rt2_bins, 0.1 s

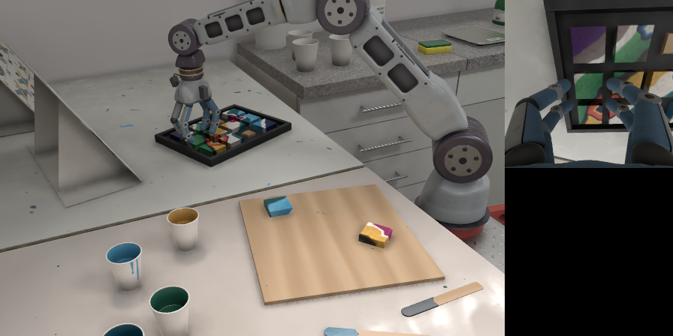R 847 -382 944, 1 0 -100, -91 -42 0, 52, tips 18 -34 146, 18 34 146, -18 35 146, -18 -34 146. Camera 1116 844 1484, -29 -84 -47, -94 34 -5

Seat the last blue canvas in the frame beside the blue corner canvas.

0 125 146 134 128 128 141 149 128 128 128 128 128 128 128 128 128 128 128 128
